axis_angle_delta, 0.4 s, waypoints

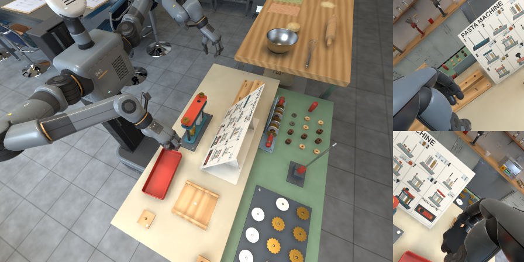R 543 -204 245, 0 0 -100, 100 -2 0, 48, tips 17 14 124, 26 78 125, 6 79 125, -14 43 56. L 502 342 284, 0 1 -100, -100 1 0, 36, tips 17 -21 123, 26 -73 124, 6 -73 124, -13 -40 66. Base. Camera 813 -449 857, -26 47 -85, 91 42 -5

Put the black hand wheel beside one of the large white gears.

right position: 0.1 15.8 4.2; rotation: 0.16 -0.98 -0.08 0.5; gripper: 3.3; thumb: 0.1 1.4 -0.1; index: -0.1 -0.7 -0.1; middle: 0.0 -0.6 -0.1; ring: 0.0 0.0 0.0
left gripper: 3.6; thumb: 0.0 0.0 0.0; index: 0.0 0.0 0.0; middle: 0.0 0.0 0.0; ring: 0.0 0.0 0.0
base: 0.0 0.0 0.0
